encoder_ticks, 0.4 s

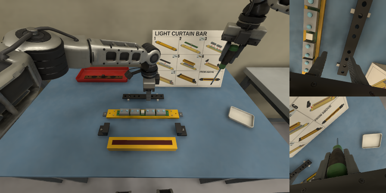R joints 104 50 -98 70 -82 96 -132, 526 -361 227, 0 0 -100, -48 -88 0, 29. L joints 91 0 -108 65 99 -73 -29, 488 -37 67, 0 -1 -100, 100 -5 0, 49. Torso joints 461. Base. Head -2 49. Camera 118 -3 471, 66 -3 -75, -4 -100 0
3233,2619,938,2842,1110,3145,550,29,3083,2051,816,2792,3173,1212,1714,49,461,0,0,2048,2021,2602

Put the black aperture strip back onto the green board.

3233,2619,938,2842,1110,3145,550,19,3028,2046,816,2673,3159,1223,1616,49,460,0,0,2048,2020,2602
